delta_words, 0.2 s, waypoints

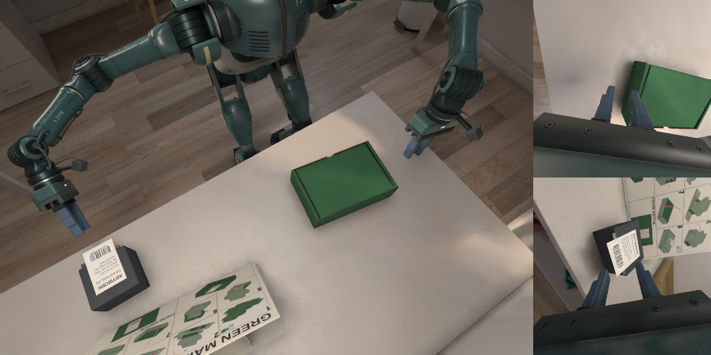R -467 708 197, 42 58 -70, 29 -82 -50, 42. L 368 698 394, -12 96 -24, -90 -20 -38, 24. Base. Camera 836, -2 91 42, 100 2 0

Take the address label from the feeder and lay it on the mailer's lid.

R right 10 down 25 near 18 tipnear 3 tipright 2 L right 0 B500500500
